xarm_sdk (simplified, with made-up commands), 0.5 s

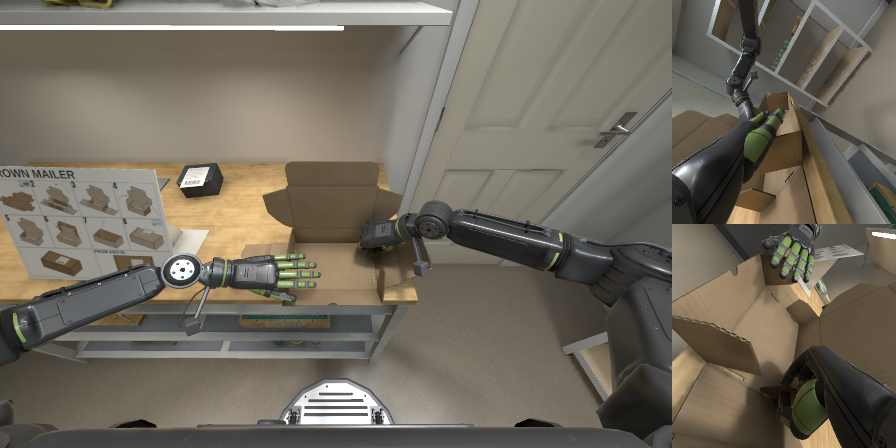R 472 -101 892, 28 -1 -96, 14 99 3, 0, tips 14 35 106, 20 48 106, 7 46 60, -10 42 56, -22 41 51. L 368 136 894, 34 -35 -87, 8 94 -34, 30, tips 56 -104 75, 27 -144 97, 5 -153 102, -18 -145 97, -40 -123 85. Base. Head 0 48. Camera 97 1 1423, 67 0 -74, 0 -100 0
right.set_servo_cartesian([472.5, -101.1, 892.3, 178.3, 16.1, 171.3])
right.set_gripper_position(0)
right.move_thumb(14.0, 34.8, 106.4)
right.move_index(19.8, 48.3, 106.1)
right.move_middle(7.0, 45.9, 59.8)
right.move_ring(-10.0, 42.5, 56.1)
right.move_little(-21.8, 41.4, 51.0)
left.set_servo_cartesian([368.0, 135.8, 893.9, -158.7, 20.5, -177.2])
left.set_gripper_position(263)
left.move_thumb(55.5, -103.7, 74.6)
left.move_index(26.5, -143.6, 96.7)
left.move_middle(4.6, -153.2, 102.2)
left.move_ring(-17.7, -145.2, 97.1)
left.move_little(-40.0, -123.0, 85.3)
base.move(0.0, 0.0, 0.0)
head.move(-0.1, 47.9)

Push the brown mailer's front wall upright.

right.set_servo_cartesian([472.0, -103.5, 877.8, 178.5, 14.9, 171.2])
right.set_gripper_position(2)
right.move_thumb(19.2, 49.0, 98.4)
right.move_index(22.0, 39.4, 100.2)
right.move_middle(6.3, 45.6, 62.6)
right.move_ring(-10.5, 42.0, 56.6)
right.move_little(-21.4, 41.3, 51.0)
left.set_servo_cartesian([404.8, 136.0, 885.2, -158.9, 8.6, -177.4])
left.set_gripper_position(260)
left.move_thumb(54.9, -104.6, 74.4)
left.move_index(26.6, -143.7, 96.6)
left.move_middle(4.6, -153.8, 101.9)
left.move_ring(-17.6, -144.4, 96.9)
left.move_little(-40.2, -122.8, 85.6)
base.move(0.0, -0.1, 0.0)
